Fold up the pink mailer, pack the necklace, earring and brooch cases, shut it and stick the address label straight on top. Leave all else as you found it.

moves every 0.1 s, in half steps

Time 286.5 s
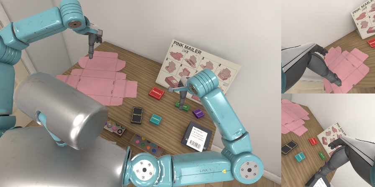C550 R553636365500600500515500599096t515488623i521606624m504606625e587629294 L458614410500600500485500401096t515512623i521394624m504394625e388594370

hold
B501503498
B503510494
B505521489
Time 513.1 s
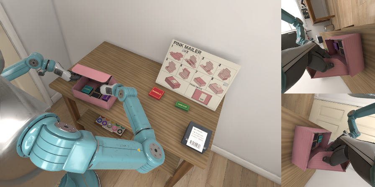C550 R471676409502550587401510497000t516538624i521555625m505551623e517647303 L425676427559551563431490572000t518462624i522446625m504450623e319664386

R495550480522494488500 L487550482525506493500i498513494m500501499
R501546484520490489500 L484546489523508494500
R503536488514490489500 L489536495518510497500
R504522495506494493500 L494522498
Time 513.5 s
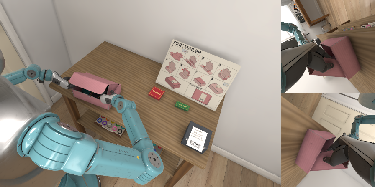C550 R471684405501536593402518495000t514538623i520554625m505551623e516650296 L422684425564536568433482572000t516462624i522446625m504450623e313663379

hold
Rm500498499
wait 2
Rt501507498i500493498m500499500
Rt500501500i500499500m500501500
Rt500499500i500501500
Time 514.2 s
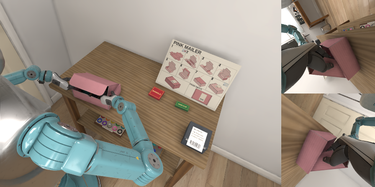C550 R471685405501535594402518494001t514538624i520555626m505552623e515651296 L421684424564535568434481573000t516462624i522446625m504450623e312663379

Rt500499500i500502500m500502500
R499504502t500498499i500502499m500503500
Rt500498499i500503499m500503500
Rt501492500i500509500m500510501
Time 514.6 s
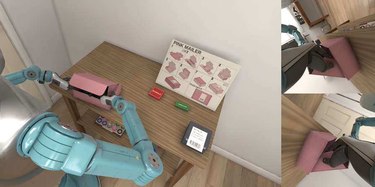C550 R471685405501536593402519494007t514534623i520557625m505555623e515651296 L421684424564535568434481573000t516462624i522446625m504450623e312663379

Rt501491501i501509501m500510502
Rt501491501m500509502
Rt501496500
Rt500501500m500502501
R502500501 Lt498487495i498514494
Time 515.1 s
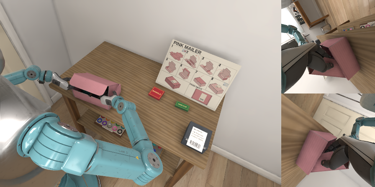C550 R471685405501536593402519494024t515526624i521566626m505565625e515651296 L421684424565535568434481573000t516462624i522446625m504450623e312663379

hold
R502500499m500501500
R499500489t500499500i500501500m500502500
R491500474
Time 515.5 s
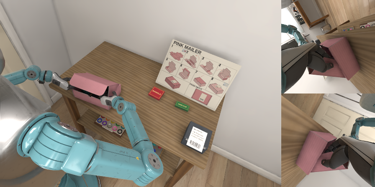C550 R471685404501536593402519494024t515527624i521566626m504566625e515650295 L421685424565536568434481573000t515461624i522446625m504450623e312663379

R482500455
R476500439
R496496434t500495500i500505500m500505500
R542490443498500501500t500490501i500511500m500510500
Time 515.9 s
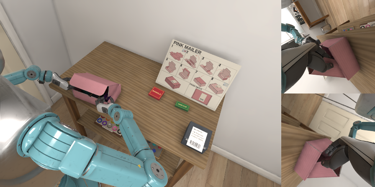C550 R469684391501536593402519494029t515525624i521569626m504569625e518647286 L421685424565536568434481573000t515461624i522446625m504450623e312663379

R568482460490502505500t500485500i500516500m500515500
R554474478479506515500t500482500i500518500m500517500 Lt499488496i498514493m501502499
R529468492467510521500t500485500i500515500m500515500
R512462501459512526500
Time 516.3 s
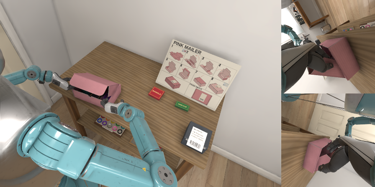C550 R479679387501553585400506497068t515506625i521589626m504588626e522638281 L421685424564536568434481573000t515461624i519447625m505450623e312663379

R504462507455512526500
R502462509452514528500
R504462509452514528500e512482543
R504462509452514528500
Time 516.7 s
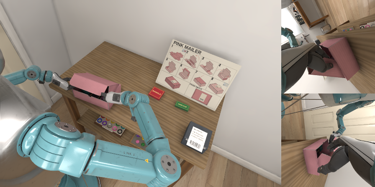C550 R480672387495578563401487508073t515503625i521591626m504591625e525634289 L421685424564536568434481573000t514461623i519446625m505449623e312663379

R504462509452514528500
R504464509454514528500
R505464510454514528500
R505466510452514528500
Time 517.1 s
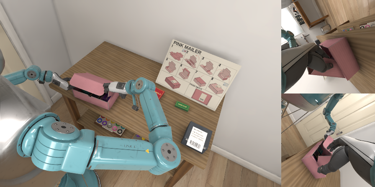C550 R480665388482592534407473525073t515503625i521591626m504591625e526632298 L421685424564536568434481573000t514461623i519447625m505449623e312663379

R503466511452514528500
R504468509454514528500
R504468509454516528500
R501472511457516527500e498486537 Lt500489496i501515493m500503498
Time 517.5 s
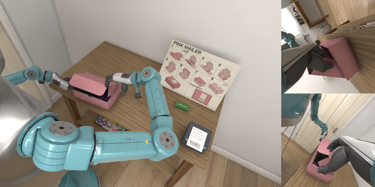C550 R480658389464593505417466545073t515503625i521591626m504591625e525630308 L421685424564536568434481573000t514461623i519447625m505449623e312663379

R492476514462520522500
R478484517471526514500
R463492520480534505500
R445502524490542493500 Li499514494
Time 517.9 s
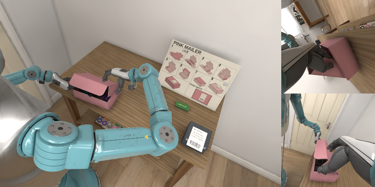C550 R474655392457590495432471567073t515503625i521591626m504591625e525628312 L422685424564536568434481573000t515462623i521447625m505450623e312663379

R431508528498548487500
R425512528503550482500
R421512529506548481500
R421510529508546481500
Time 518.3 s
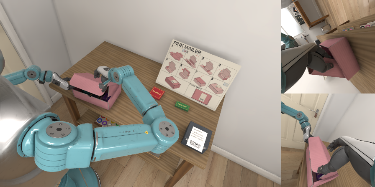C550 R459658399470595509456478587073t515503625i521591626m504591625e525626314 L422685424564536568434481573000t515462623i522447625m505450623e312663379

R420510531508548481500
R420512533506552481500
R418512537508554481500
R417512536508554479500
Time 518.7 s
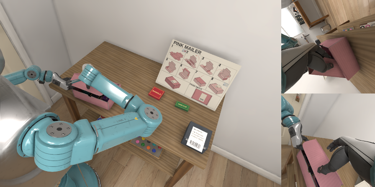C550 R442660406489597521487478597073t515503625i521591626m504591625e515633331 L422685424564536568434481573000t515462624i522447625m505450623e312663379

R424510532506550481500e393528610
R453506519503532488500
Lt500489496m500502499
hold
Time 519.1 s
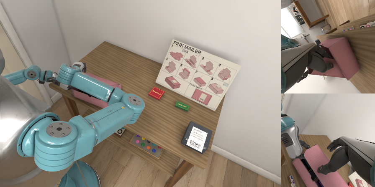C550 R434661409500597524504476597073t515503625i521591626m504591625e500637346 L422685424564536568434481573000t515462624i522447625m505450623e312663379

hold
R500512506490500499500 Lt500492497i498510495
R502522509482500499500 Lt500498500i499503499m500501500
R503526511477500501500 Lt500501500i500499500m500499500
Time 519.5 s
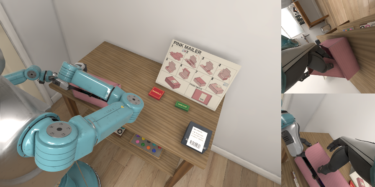C550 R435664410501599516503484599073t515503625i521591626m504591625e499636347 L422685424564536568434481573000t515463624i521446625m505450623e312663379

R503524511479500502500 L498502501t500501500i501498500m500498500
R502514507487500500500 L498502501t500502500i501498500m500497500
L497500497t500499500i500501500m500500499
R500500500498502499500 L491500483t500503500i500498500m500497500
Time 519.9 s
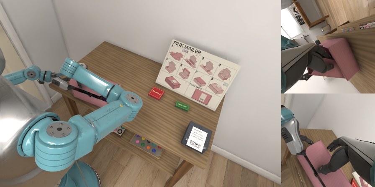C550 R435667411500600507503493600073t515503625i521591626m504591625e498636348 L421685424564536567435481573004t515464624i522444626m505448623e312663379

L483498464t500509500i500489499m500489501
R500500500500500500500 L476498445t500510500i500487499m500487502
Rt501500500 L470498439498500499500t500502501i499495500m500494502e464494452
L460494465485496495500t500504500i499496500m500494501e457478471
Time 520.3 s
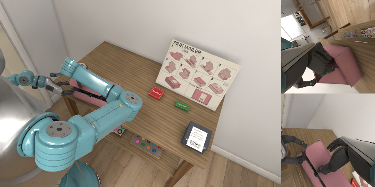C550 R435667411500600507504493600073t515503625i521591626m504591625e497636349 L415685413564537567434482573021t515471624i522434625m505437625e306662372

R500502500 L449492502471492492500t500501501i499499501
L446492520464488489500
L451492523462488489500t500501500
L470494523458488488500
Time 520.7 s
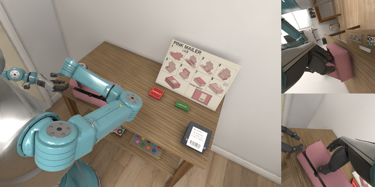C550 R435667411500600507504493600073t515503625i521591626m504591625e497636349 L405683416563549560428507569026t515473625i521432626m505433625e296652374

L488498526454486486500i500501500
L505500526452484486500
L514500525450484485500
L516502523448486485500
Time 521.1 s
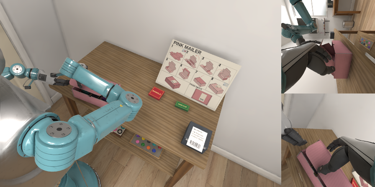C550 R435667411500600507504493600073t515503625i521591626m504591625e497636349 L406684421562562547423537553025t515473624i521433626m505433625e298654375

Rt500500499 L515504525448486485500
L515504525448484485500
L514504525448484485500
Rt499500500 L514504525450484485500
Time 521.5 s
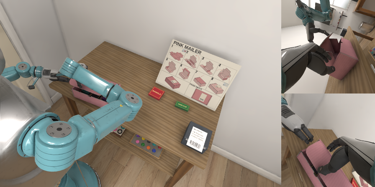C550 R435667411500600507504493600073t515503624i521591626m504591625e497636349 L409685426566570528425561525025t515473624i521433626m505433625e304659376

R500502500502500501500 L514504525450484485500
R502510501515500500500 L516506523450484485500
R504518501527500500500 L517510522456486487500
R506524502530500498500 L522518511471490492500
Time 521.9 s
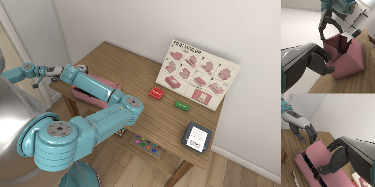C550 R435669412500598520504480598073t515503624i521591626m504591625e499639346 L413687430571570512430571494025t515473624i521433626m505433625e310663377

R507530506528500498500t500500501 L525526499485496495500
R507534512519500499500 L518530495494498498500
R508532517511500499500e503512488 L509526496
R506522514 L502518499
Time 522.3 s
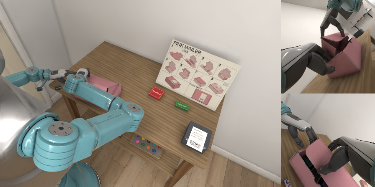C550 R437675414501595531504469595075t514501625i521591626m504591625e500643341 L416691429572569510432572490026t515473624i521432626m505433625e314666376

Rt501501500
Rt501502500
L502508499i500502499
R501502502
R504510514496500501500t501503500 Li500503499
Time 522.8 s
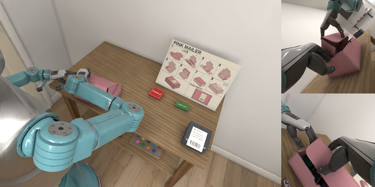C550 R437676415501595531504469595074t515502624i521591626m504591625e500643341 L416692429572569510432573490026t515473624i521431625m505433625e315667376

R508522521489500501500t500505500i500499500m500498500
R506528516494500500500t500507501i500497500
R502528507502500501500m500497500 Li500504500m499499501
R499530496511500499500t500507500i500496500
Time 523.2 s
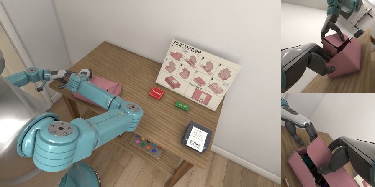C550 R438680418501596528504472596072t515503625i521591626m504589625e499644342 L416692429572569510432573490026t515473624i521431625m504433625e315667376

R498530487511500499500t501505500i500497500 Li500505500
R493524475498500501500t500501500i500499500m499500500 Lm500499500
R489516468480500503500t500499500i500499500m500499500
R488512463475500501500t499498500i500499501m500498500e497490510
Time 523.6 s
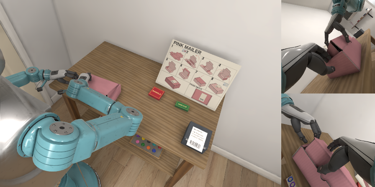C550 R437684413501596527504472596074t516504625i521593625m504593625e499647339 L416691429572569510432573490026t515473624i521432626m504433625e315667376

R487512461479500500500m501498500e498494508 Li499505499
R484516462485498500500t499497500i500500501m501498500
R485518464487498500500t500496500i500502500m501500500
R488518471489500501500 Li500505499
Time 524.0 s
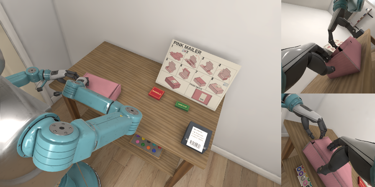C550 R434686406501599517504483598079t515501625i521594626m504594625e498647340 L416691429572569510432573490026t515473624i521432626m504433625e315667376

R492520479t500498500i500502500
R494518486
R498512493t500502500i500499500m500497500 L498504501t500503500i500503499m501497500
R500490494t500508500i500492500m500491500 L488480505m501497501
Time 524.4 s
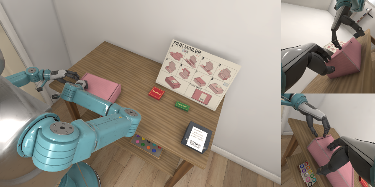C550 R433688403501599515504485599082t515499625i521596626m504597625e498649339 L416691429572569510432573490027t515474624i521432625m504432625e315666376

R502464492t500511500i500490500m500488501 L474450511i500502499e460466522
R516448488t500511499i500490499m500488500 L459424517i500499500m500499500
R533450480t500510500i500490500m500488500 L453422519i500496501
R549454475t500510500i500490500m500488500e549466477 L469450512
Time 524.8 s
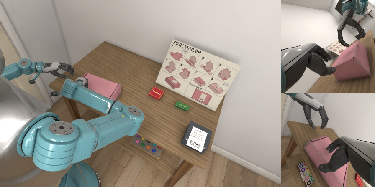C550 R436680400501599515504485599057t515511624i521584625m504582625e502645338 L408678432571570510431572490030t515476624i521433625m505430625e305658380

R554460472t500510500i500488500m500488500 L489482503
R536474483t500510500i500489500m500495500
R512492493t500502500i500494500m500495500 L500502500
Rt500502500i501497500
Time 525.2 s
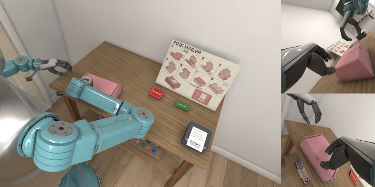C550 R444674396500599515504485599035t515521624i521571626m504572625e509641334 L407676432571569510431572490031t515476624i521431626m505430625e304657380

Ri500498500m500499500
R500500500i500499500m500499500
Rt500504499i500497499m500498499e488526490
Rt501510498i500494498m500496499e475554478
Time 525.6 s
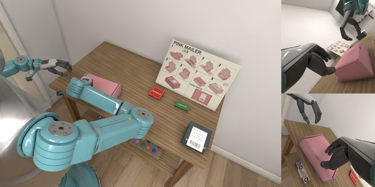C550 R444674397501599514504486599033t515522624i521569625m504570625e508643333 L407676433571569510431572491031t515476624i521431626m505430625e304657380

Rt500502500i500501500m499500500e465566471
Re460564472
Ri500504501e454562472
Rm500501500e450560471
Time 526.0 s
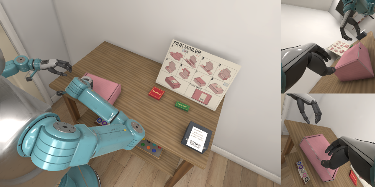C550 R444674396500599514504486599030t515525624i521570625m504570625e500656327 L407676433571569510431572490031t515476624i521431626m505430625e304657380

Re444556471
Re443550475 L500500500
Re461532484
hold
